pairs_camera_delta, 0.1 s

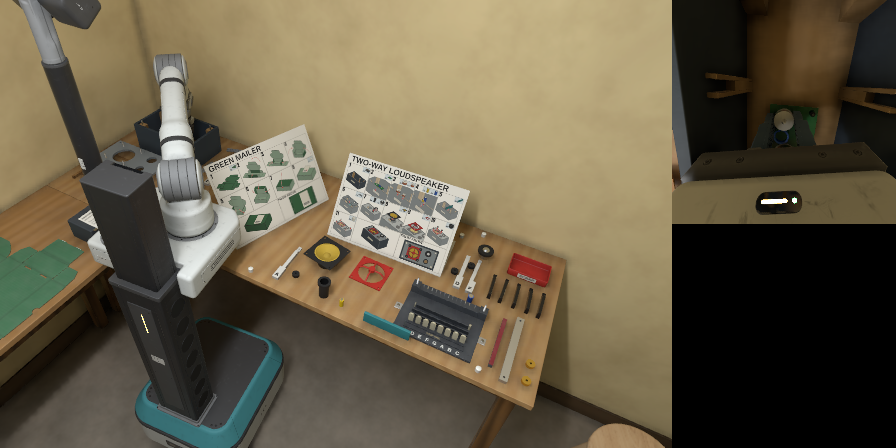R -645 -331 2033, -24 67 70, 32 -63 71, 27. Base. Camera 2012, 5 -73 -68

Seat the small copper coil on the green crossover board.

position x=+0 y=+1 z=+1 rotation rx=-0.1 ry=+0.0 rz=+0.0 grip=+15
